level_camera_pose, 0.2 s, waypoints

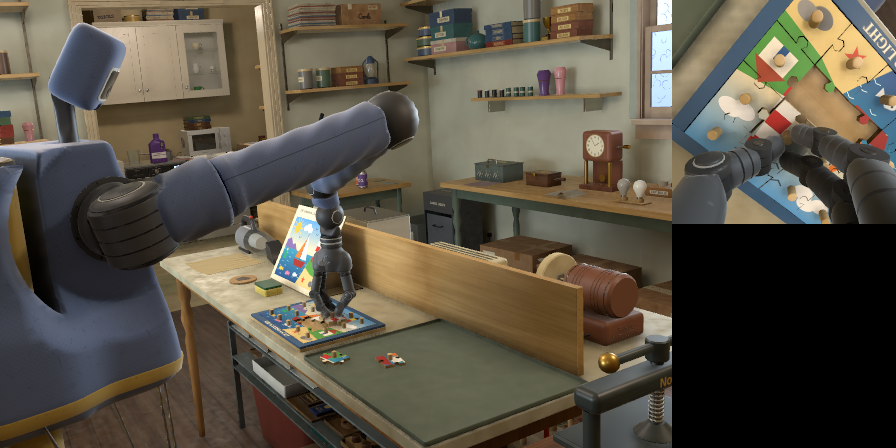R -50 603 1819, -3 100 1, -92 -3 38, 0, tips 0 -11 177, 15 16 178, -15 6 177. Base. Camera 656, -2 20 98, 100 8 0
R488651705497600501408497538000t500500500i500500500m500500500 B500500500

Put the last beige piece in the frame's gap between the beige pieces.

R488652705499600501408498540000t500503499i500495498
